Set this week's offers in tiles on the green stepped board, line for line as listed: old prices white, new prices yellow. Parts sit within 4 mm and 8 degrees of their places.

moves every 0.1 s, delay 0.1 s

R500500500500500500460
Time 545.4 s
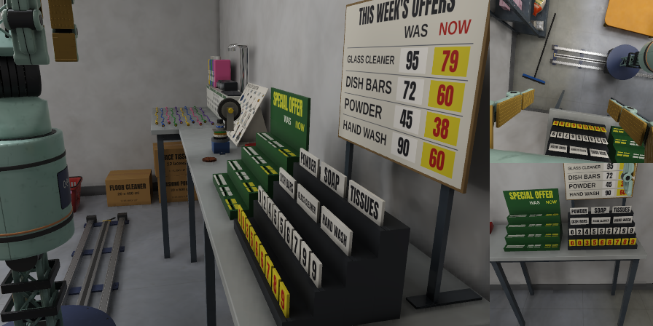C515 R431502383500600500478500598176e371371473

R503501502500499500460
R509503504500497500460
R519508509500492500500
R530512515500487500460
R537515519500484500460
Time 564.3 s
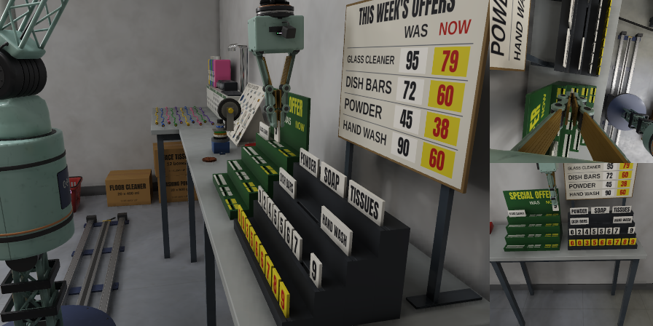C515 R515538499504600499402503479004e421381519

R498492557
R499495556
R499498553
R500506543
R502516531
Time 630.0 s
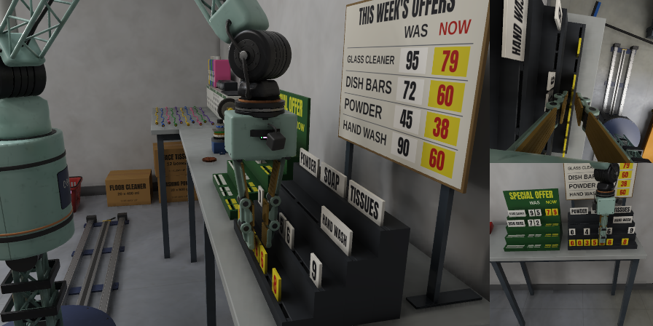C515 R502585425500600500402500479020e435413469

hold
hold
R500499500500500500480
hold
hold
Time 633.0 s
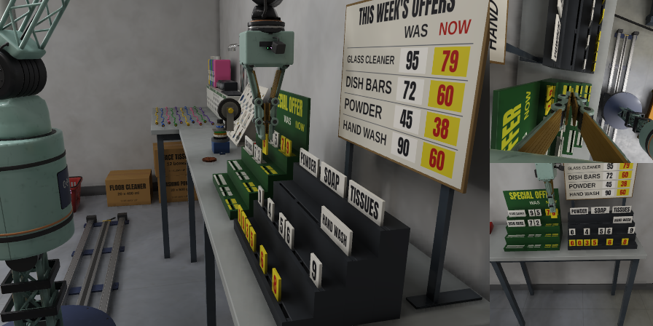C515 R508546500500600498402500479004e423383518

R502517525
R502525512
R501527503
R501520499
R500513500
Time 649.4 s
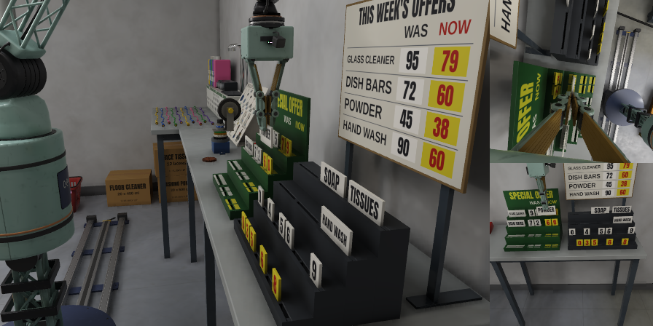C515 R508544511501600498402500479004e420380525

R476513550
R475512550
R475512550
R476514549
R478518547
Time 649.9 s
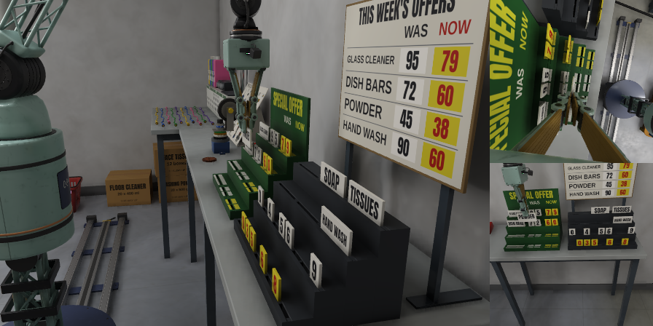C515 R493551540501600498402500479004e416376542

R481523539
R486528529
R493531515
R498530505
R501523499
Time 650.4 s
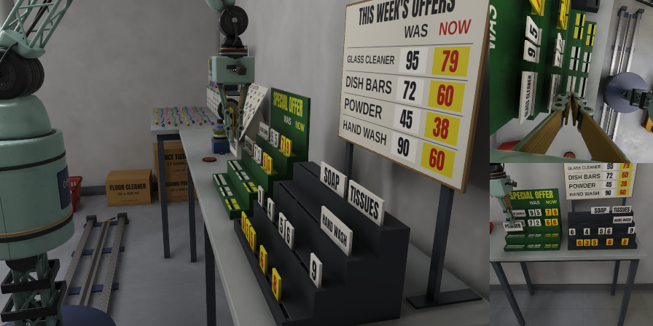C515 R486563555500600498402500479004e421380549

R501514499
R500506499
R500502500
hold
hold
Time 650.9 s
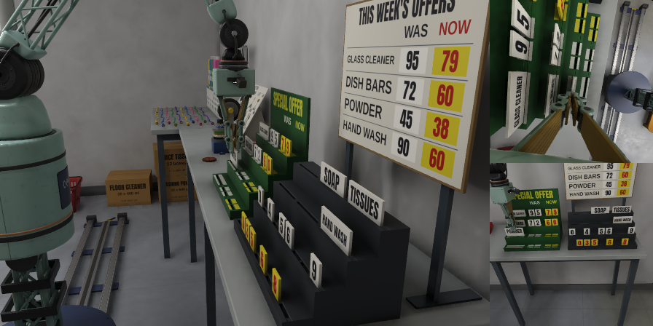C515 R486570555500600500402500479004e426384549

hold
R500501500
R500502501
R500504501
R500505500
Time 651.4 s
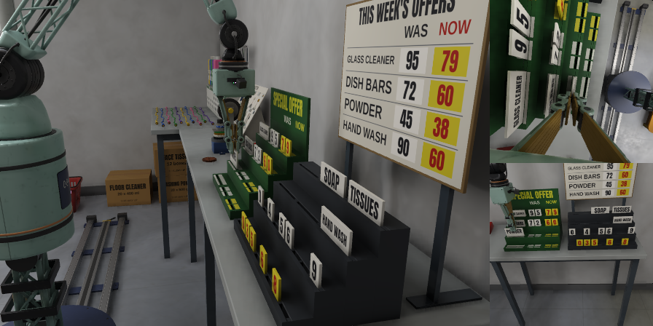C515 R486570555500600500402500479004e426384549

R500505499
R500505500
R500505500
R500505500
R500505500
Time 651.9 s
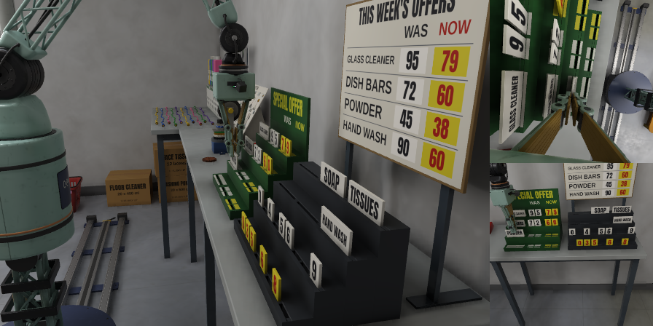C515 R486573555500600500402500479004e428386549

R500505500
hold
hold
hold
R500500500
hold
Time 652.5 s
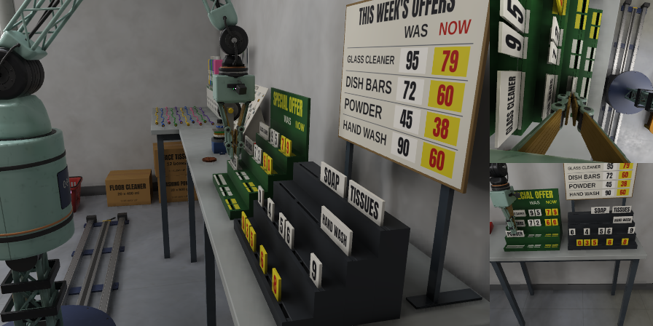C515 R486574555500600500402500479004e429387550

hold
hold
R500500500500500500514
hold
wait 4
R500498500
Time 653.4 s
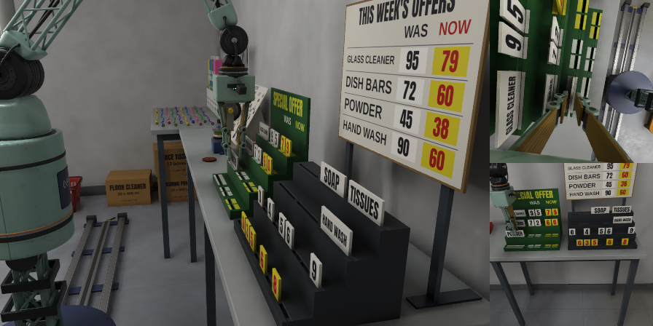C515 R486574555500600500402500479020e429387550

R500493500
R500485499
R501475495
R503471486
R506475470
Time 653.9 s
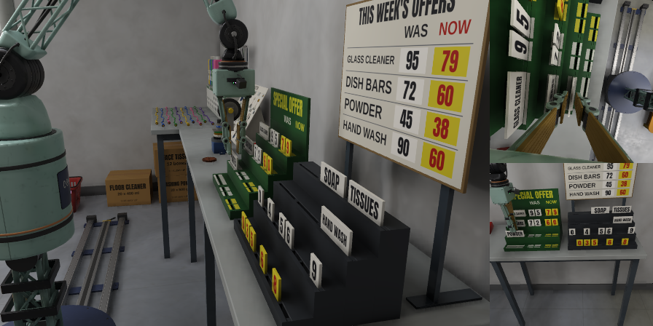C515 R487566554500600500402500479020e423381547

R510485457
R512493448
R511498446
R511500445
R512500445
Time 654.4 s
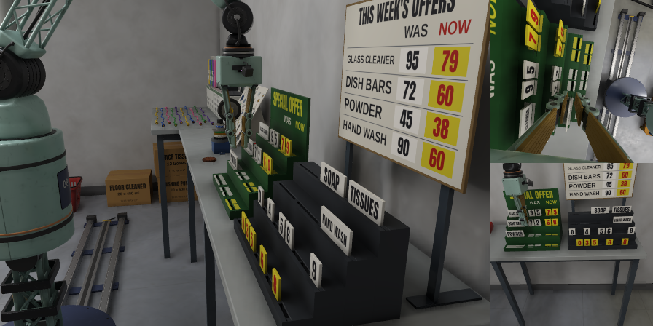C515 R492560530500600501402500479020e423381532

R512501445
R512501445
R511501445
R511501445
R512500445
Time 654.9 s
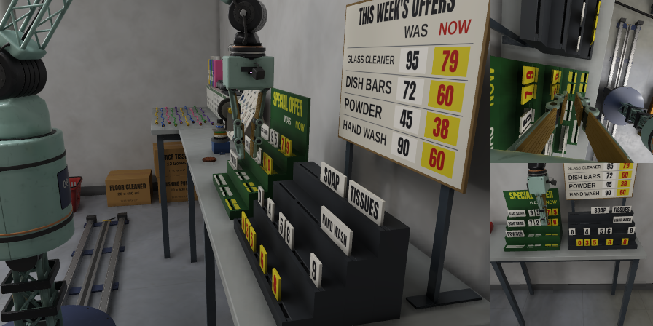C515 R497560504499600502402500479020e425384518

R512500445
R511501445
R512501445
R512501446
R512502447
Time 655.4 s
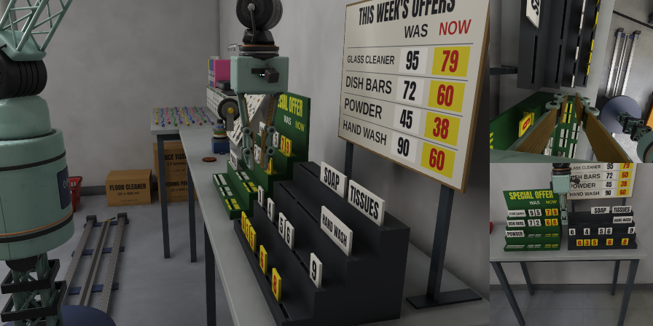C515 R504560473499600502402500479020e428392499

R511504449
R509508455
R508512465
R505514477
R503513488
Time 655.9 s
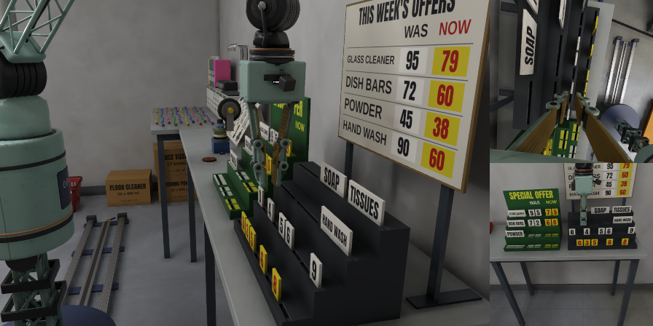C515 R508563452499600502402499479020e431399488

R500510496
hold
hold
hold
R501500500
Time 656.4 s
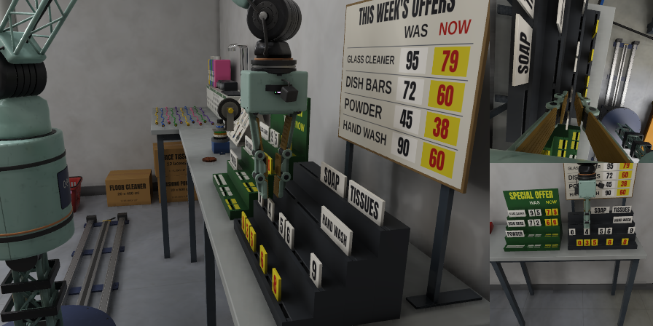C515 R509567449500600500402500479020e433401487

R501502500
R500507500
R500512500
R500515499
R500513499
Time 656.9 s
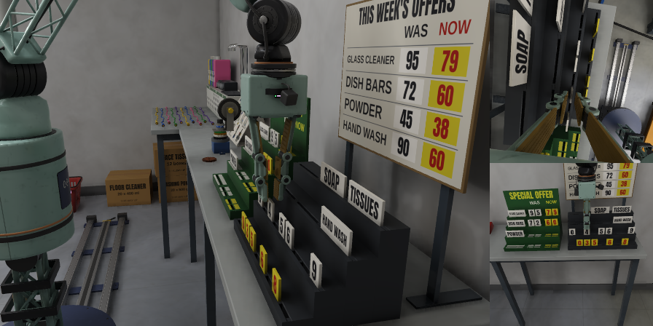C515 R509571449500600500402500479020e435403486

R500510500
R500505501
R500502500
hold
R500500500500500500480
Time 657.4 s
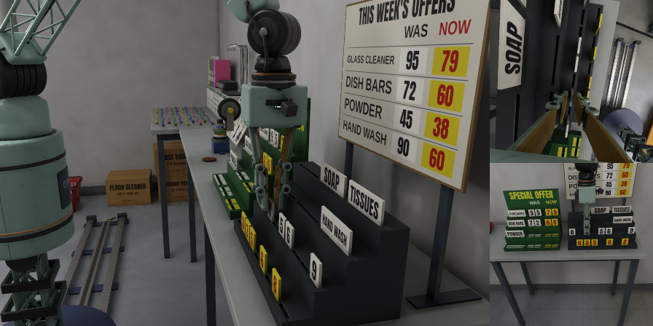C515 R509574449500600500402500479020e436405485

hold
hold
hold
hold
hold
hold
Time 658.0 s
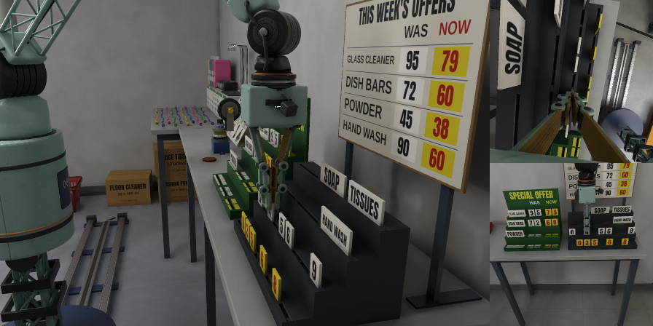C515 R509574449500600500402500479004e436405485

R500495500
R500489500
R500477500
R500468500
R499464504
R498468510
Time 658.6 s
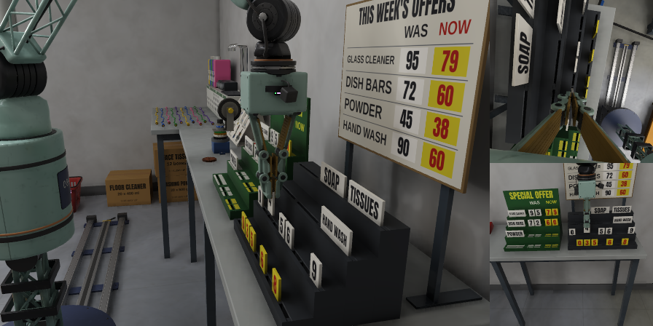C515 R509563449500600500402500479004e430398488

R496478524
R492485538
R490492549
R489496553
R489499553
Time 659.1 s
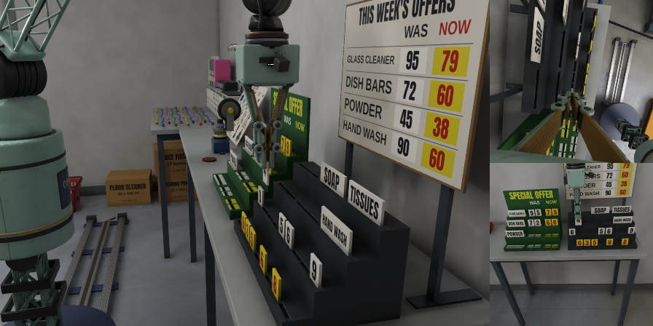C515 R506554463501600499402500479004e426390498

R488500553
R488500553
R489501553
R489501553
R489500554
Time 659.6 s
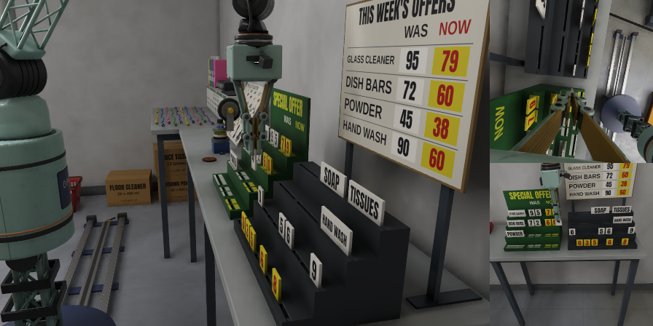C515 R499554494500600498402500479004e422382517

R489500554
R489500553
R489503552
R489507550
R492515540
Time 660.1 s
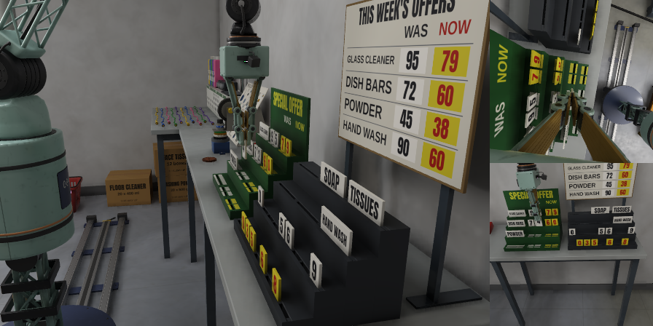C515 R494555519500600498402500479004e419379529

R495522527
R498527514
R499528505
R500522500
R500514499
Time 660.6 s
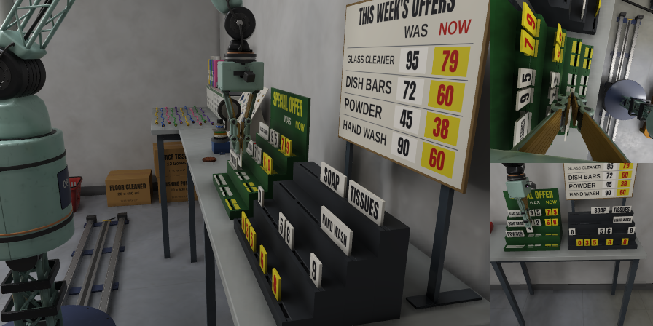C515 R491566532499600499402499479004e426383535

R500506500
R500502500
hold
hold
hold
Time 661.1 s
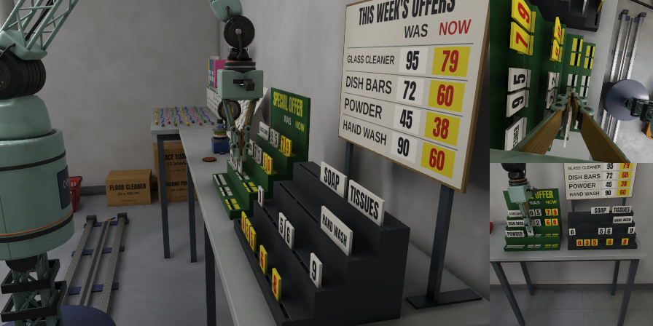C515 R491570532500600500402500479004e428385535

R500502500
R500503500
R500504500
R500505500
R500505500
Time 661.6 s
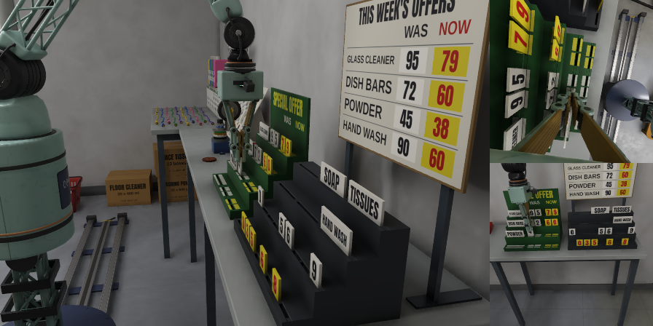C515 R491571532500600500402500479004e429386535

R500505500
R500505500
R500505500
R500505500
R500504500
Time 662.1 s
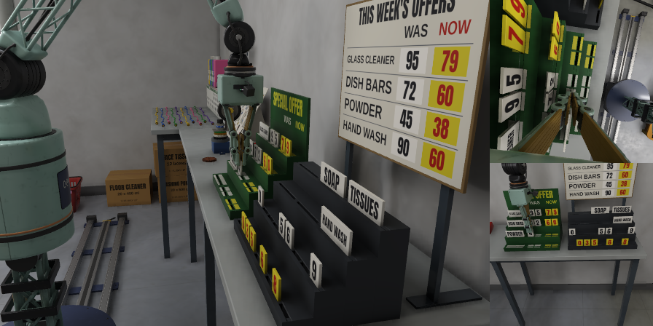C515 R491573532499600500402499479004e431388534

hold
hold
R500500500
hold
hold
hold
R500500500500500500514
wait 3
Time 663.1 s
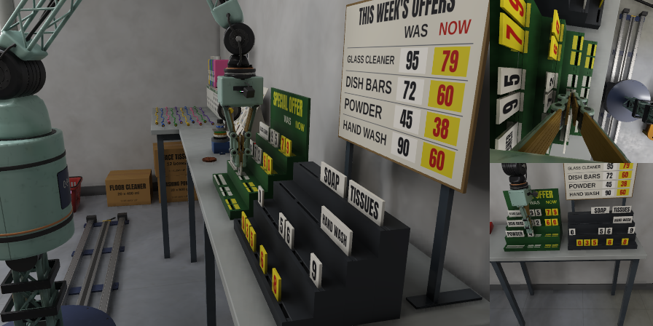C515 R491574532500600500402500479009e432388534

hold
hold
R500499500
R500494500
R500487499
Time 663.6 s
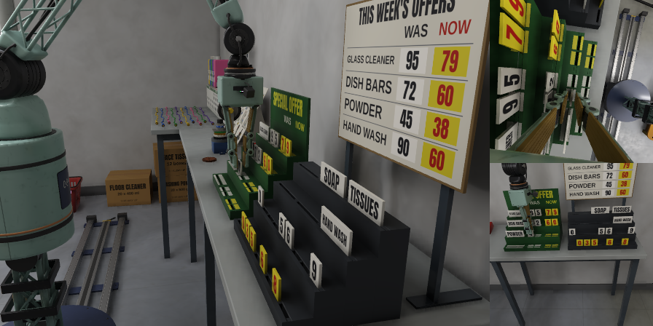C515 R491574532500600500402500479020e431388535

R501478496
R502472490
R505474475
R509481461
R511492451
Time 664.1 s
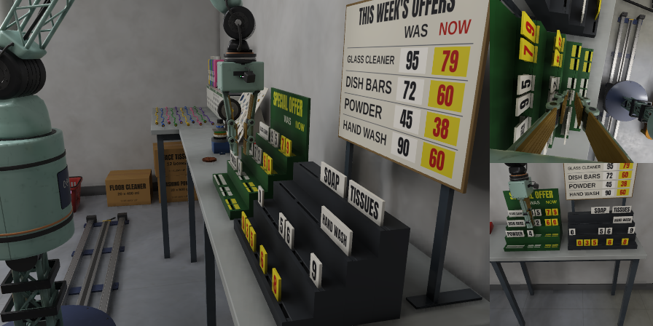C515 R492563527500600500402500479020e424382532

R511497447
R511500446499500500500
R512501446
R511501446
R511501446
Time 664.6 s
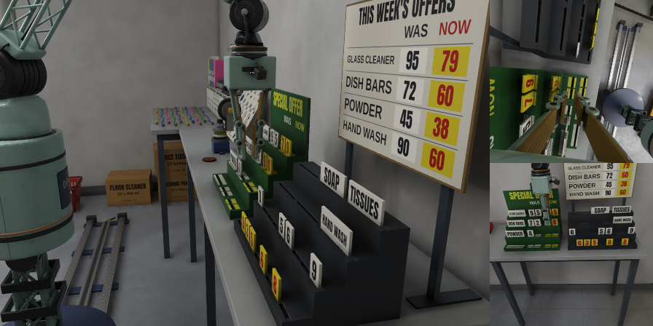C515 R498560500500600501402500479020e425385516

R511501446
R511501447
R511500446
R511501446
R512501446
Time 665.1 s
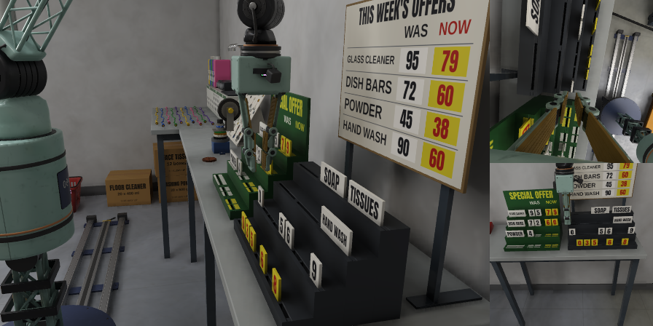C515 R505560469499600501402500479020e428393497

R512501447
R512501447
R511502447
R510504450
R509507456
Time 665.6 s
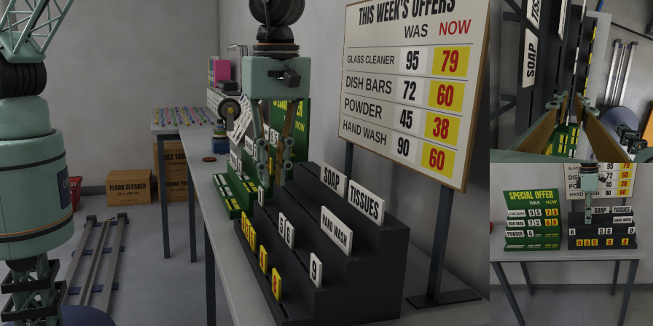C515 R511561441499600501402499479020e432402482

R508511465
R505514475
R503513487
R501510496
R501506501
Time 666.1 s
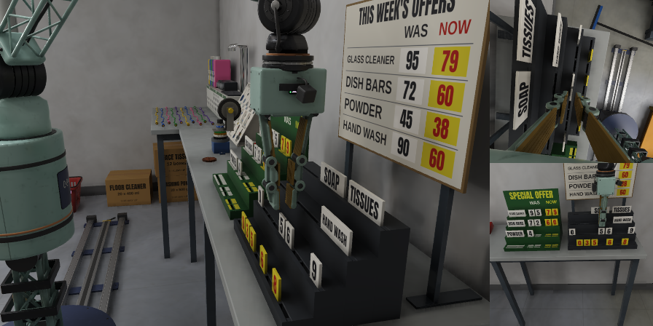C515 R513566427499600501402500479020e434409475

hold
hold
hold
R500505500
R500510500
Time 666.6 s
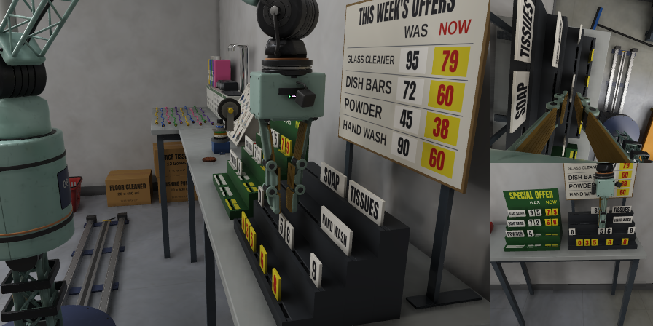C515 R514567428500600500402500479020e435409475

R500515500
R500514500
R500511500
R500507500
R500503500
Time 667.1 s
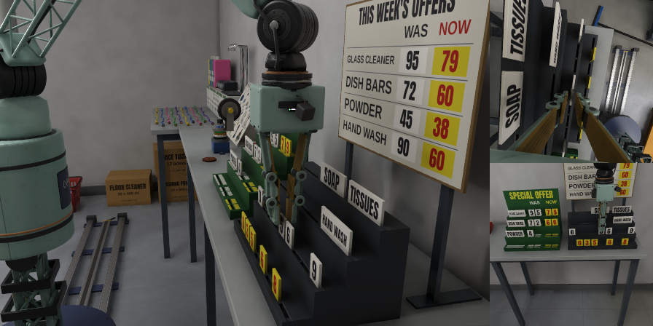C515 R514573428500600500402500479020e437412474

R500501500
R500500500500500500480
hold
hold
hold
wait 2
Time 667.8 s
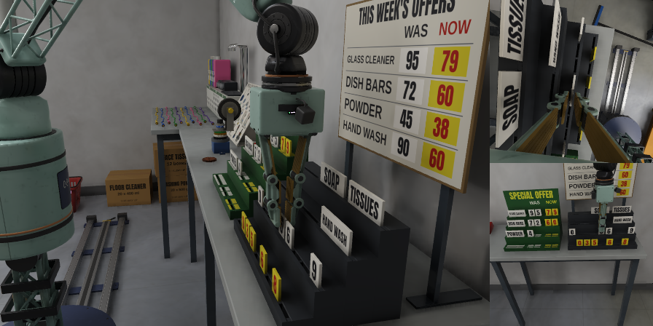C515 R514574428500600500402500479004e437412474

hold
hold
R500499500
R500494500
R500487500
R500475500
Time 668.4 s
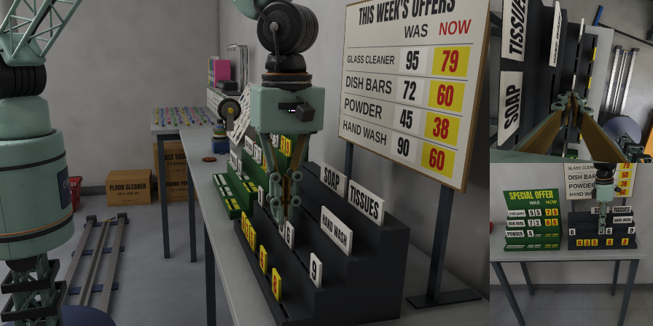C515 R514571428500600500402500479004e436411474

R500467501
R499464505
R498469512
R495479526
R491487540
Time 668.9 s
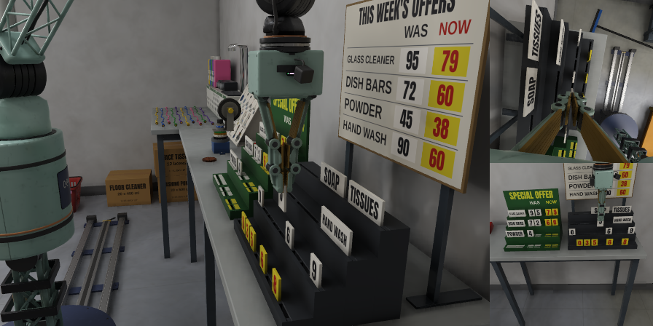C515 R513556433501600500402500479004e430401480

R489494550
R489497553
R489499553
R489500553
R488500553
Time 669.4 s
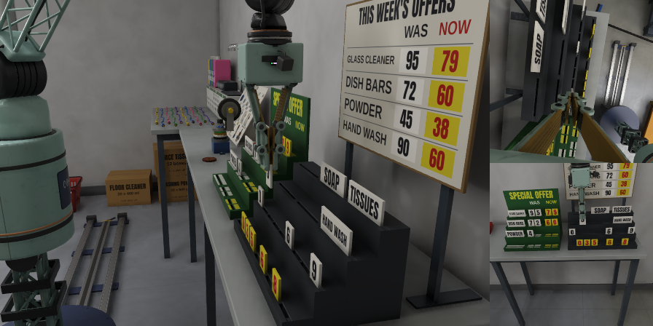C515 R507554457501600498402500479004e426392493

R489500553
R488500553
R489500553
R489500553
R489501553
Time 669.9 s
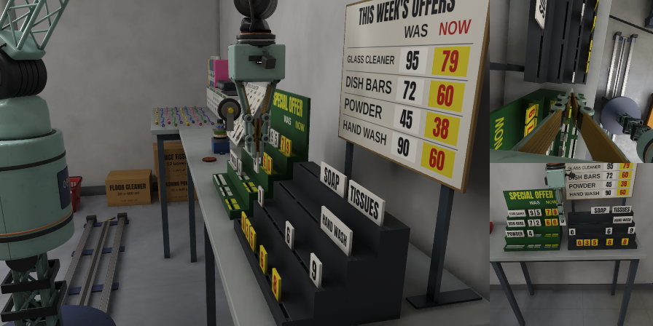C515 R501554485501600498402500479004e423385509

R489501553
R489501553
R490503551
R490507548
R492516537
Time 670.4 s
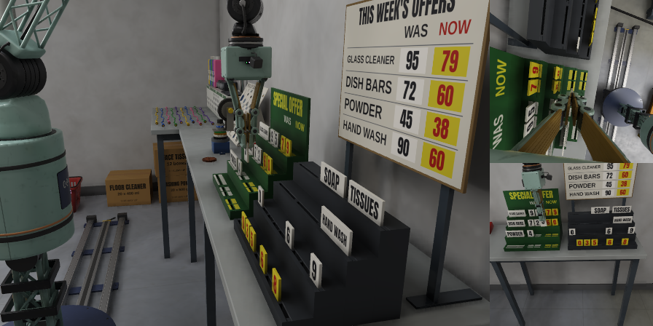C515 R496555512501600498402500479004e420380524

R495524525
R498528512
R500527503
R500520499
R501512499
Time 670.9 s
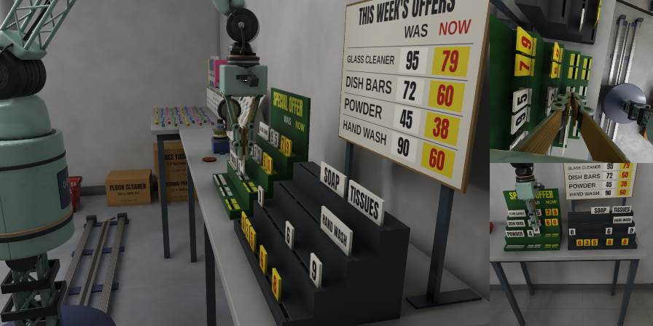C515 R494568521499600500402499479004e428386529

R500505500
hold
hold
hold
hold
R500502500
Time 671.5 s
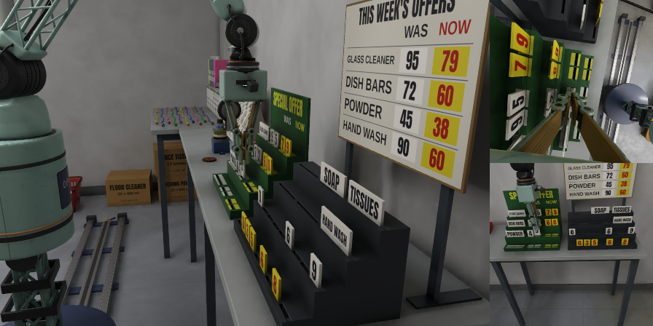C515 R494570521500600500402500479004e429386528

R500503500
R500505500
R499505500
R500505500
R500505500
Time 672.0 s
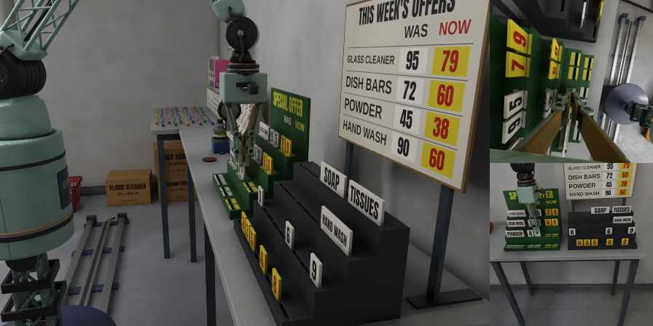C515 R493571521500600500402500479004e430387528

R500505500
R500505500
R500505500
R500504500
hold
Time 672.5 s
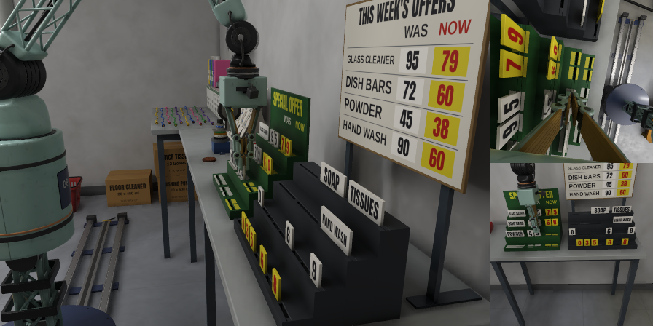C515 R494574521500600500402500479004e432389528

hold
R500500500
hold
hold
hold
R500500500500500500514
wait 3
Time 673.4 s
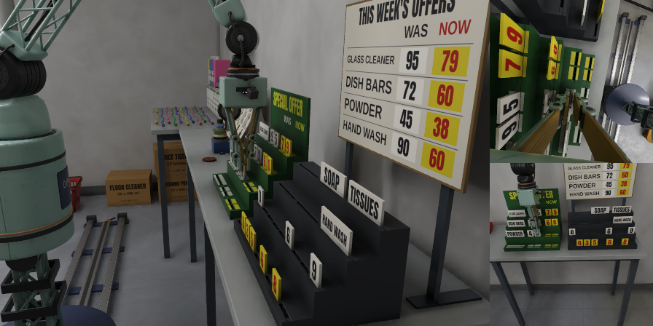C515 R494574521500600500402500479017e432389528

hold
hold
R500498500
R500493500
R500485498
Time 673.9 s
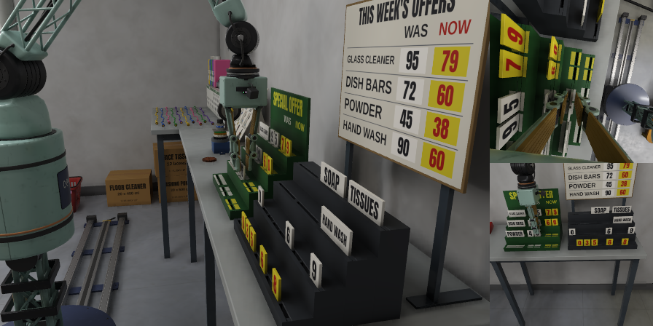C515 R494573521500600500402500479020e432389528

R500476494
R500473485
R501480469
R503492454
R503502446
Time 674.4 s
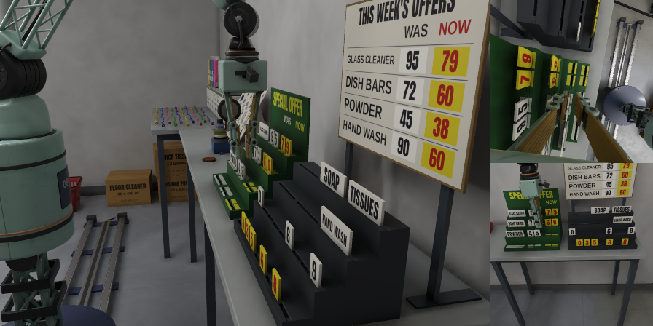C515 R494563512500600500402500479020e425383525

R502507444
R502508443
R502509443
R503509443
R502509444
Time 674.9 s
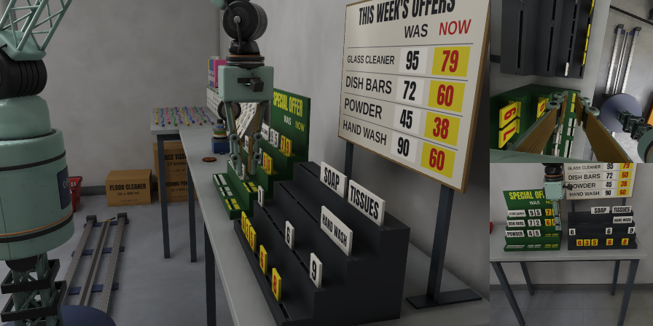C515 R495566483499600502402500479020e427388507

R502509444
R503510444
R502511447
R502514453
R502516465
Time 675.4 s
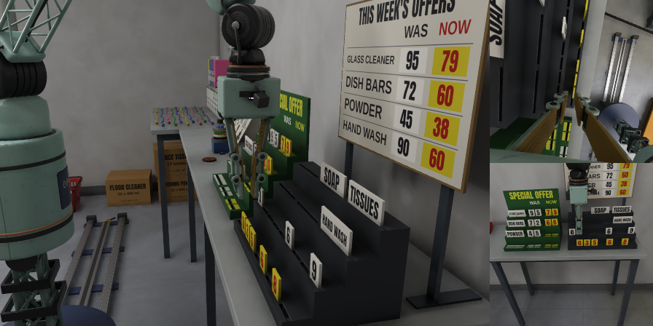C515 R497571455499600502402500479020e429396489

R501518476
R500515488
R500510496
hold
R500501501
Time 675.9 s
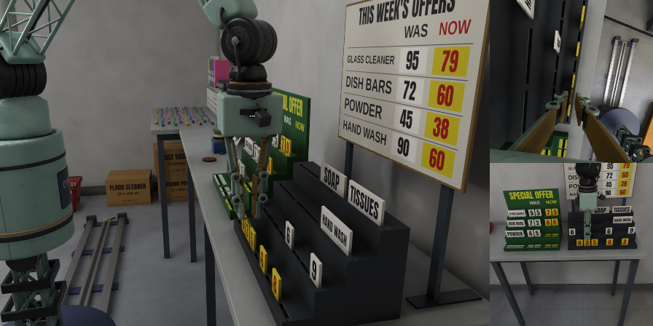C515 R497578446500600501402500479020e432402481

hold
hold
R500505500
R500510500
R501515500
